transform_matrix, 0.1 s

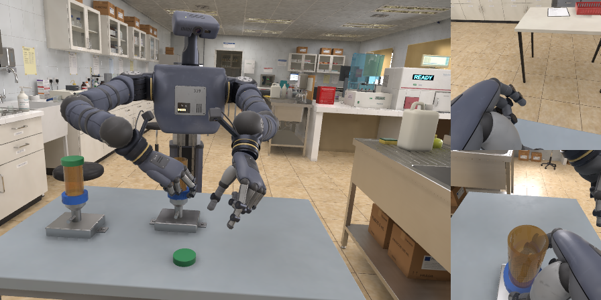R 591 -56 103, -44 25 -86, 50 87 0, 51, tips 15 14 124, 24 79 125, 6 80 125, -10 40 63, -22 40 56. L 804 25 133, 17 -50 -85, -95 -32 0, 47, tips 15 -4 124, 15 -89 125, 6 -43 74, -10 -40 66, -21 -39 60. Base. Camera 1373 -81 408, -95 18 -24, 17 98 5
right matrix: -0.746 0.498 -0.443 0.591 0.431 0.867 0.251 -0.056 0.509 -0.004 -0.861 0.103; gripper: 0.051; thumb: 0.015 0.014 0.124; index: 0.024 0.079 0.125; middle: 0.006 0.080 0.125; ring: -0.010 0.040 0.063; little: -0.022 0.040 0.056
left matrix: 0.267 -0.948 0.173 0.804 -0.802 -0.319 -0.505 0.025 0.534 -0.004 -0.846 0.133; gripper: 0.047; thumb: 0.015 -0.004 0.124; index: 0.015 -0.089 0.125; middle: 0.006 -0.043 0.074; ring: -0.010 -0.040 0.066; little: -0.021 -0.039 0.060
base: 0.000 0.000 0.000

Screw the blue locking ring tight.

right matrix: -0.551 0.767 -0.328 0.591 0.662 0.641 0.388 -0.057 0.508 -0.004 -0.861 0.101; gripper: 0.036; thumb: 0.018 0.048 0.116; index: 0.022 0.063 0.123; middle: 0.005 0.063 0.121; ring: -0.010 0.040 0.061; little: -0.021 0.041 0.055
left matrix: 0.268 -0.948 0.173 0.804 -0.803 -0.319 -0.504 0.025 0.533 -0.004 -0.846 0.133
